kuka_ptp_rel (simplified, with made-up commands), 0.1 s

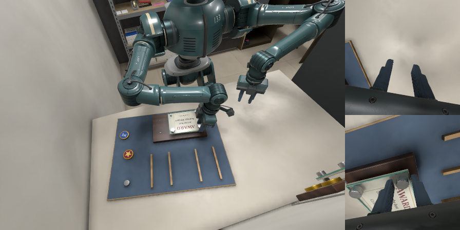R joints 84 27 -95 103 -97 97 -1, 414 -113 66, -5 -22 -97, 97 -23 0, 32. L joints 105 39 -110 121 -85 75 -137, 370 127 106, 0 -1 -100, 59 81 0, 35. Torso joints 356. Base. Camera 757 -296 685, -58 10 -81, 28 96 -8

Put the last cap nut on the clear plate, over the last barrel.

R: PTP_REL {A1 -0.02, A2 0.03, A3 0.00, A4 -0.04, A5 -0.01, A6 -0.03, A7 -0.07}
L: PTP_REL {A1 -0.22, A2 -1.14, A3 0.24, A4 -0.62, A5 0.14, A6 -0.04, A7 1.51}
